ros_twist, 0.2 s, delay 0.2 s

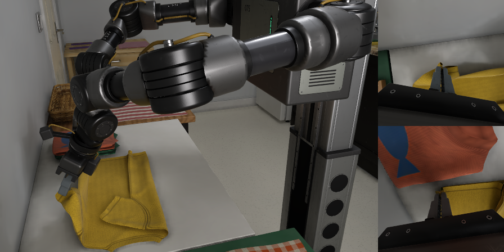R 609 -202 43, 21 0 -98, -98 -1 -21, 4. L 659 102 105, 44 -17 -88, -38 -93 0, 4. Base. Camera 557 874 574, -24 -89 -40, -96 27 -2

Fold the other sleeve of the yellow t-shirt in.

right_twist: {linear: {x: -0.037, y: -0.001, z: 0.007}, angular: {x: 0.00, y: -0.19, z: 0.00}}
right_gripper: {position: 0.000}
left_twist: {linear: {x: -0.127, y: 0.006, z: 0.012}, angular: {x: -0.07, y: -0.10, z: 0.00}}
left_gripper: {position: 0.006}
cmd_vel: {linear: {x: 0.000, y: 0.000}, angular: {z: 0.00}}
